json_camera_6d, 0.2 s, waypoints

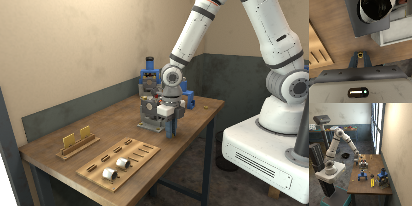R 63 114 800, 2 93 36, 67 -28 69, 16. Base. Camera 407, -2 -93 -36
{"arm": {"position": [0.063, 0.114, 0.800], "rotation": [-0.742, -0.228, 0.630, 0.670, -0.279, 0.688], "gripper": 0.016}, "base": [0.000, 0.000, 0.000]}

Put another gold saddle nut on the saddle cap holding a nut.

{"arm": {"position": [0.062, 0.103, 0.795], "rotation": [-0.742, -0.228, 0.630, 0.670, -0.279, 0.688], "gripper": 0.000}, "base": [0.000, 0.000, 0.000]}
